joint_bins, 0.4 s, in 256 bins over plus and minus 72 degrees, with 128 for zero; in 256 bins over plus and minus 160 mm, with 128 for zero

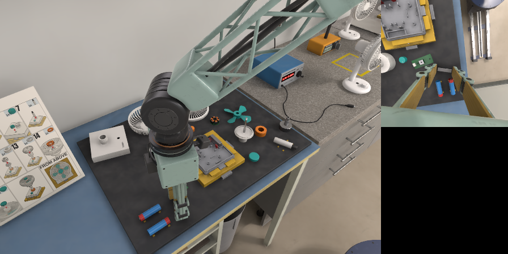R joints 42 45 89 0 45 -25, 671 -573 47, 0 0 -100, 30 96 0, 55. Torso joints 53. Camera 850 -235 689, -40 -60 -69, -82 57 -2

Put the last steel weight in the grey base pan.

128 129 128 128 128 128 80 128
